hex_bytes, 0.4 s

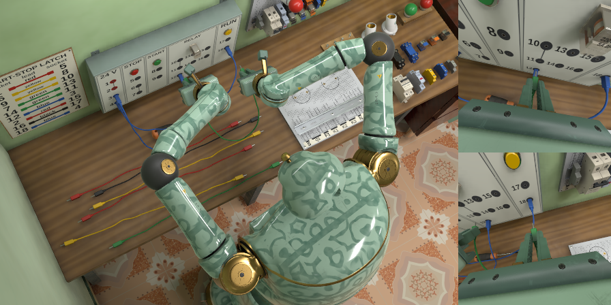R 202 1587 824, -30 73 61, 89 -1 45, 11. L 31 1615 799, -33 73 59, 87 0 49, 11. Base. Camera 2606, 9 94 34, 100 -10 0

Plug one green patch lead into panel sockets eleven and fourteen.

81A7FC80782E8167E2FFF8258288247F07FA7F8FFF800800800
